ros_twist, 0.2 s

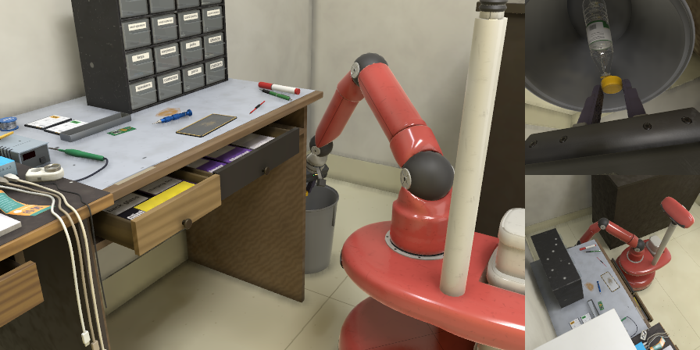R 584 -356 292, 39 -20 -90, 46 89 0, 31. Camera -253 1145 1099, 51 -76 -40, -83 -55 -2

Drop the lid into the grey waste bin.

twist: {linear: {x: -0.013, y: -0.008, z: -0.100}, angular: {x: -0.01, y: -0.03, z: -0.04}}
gripper: {position: 0.026}
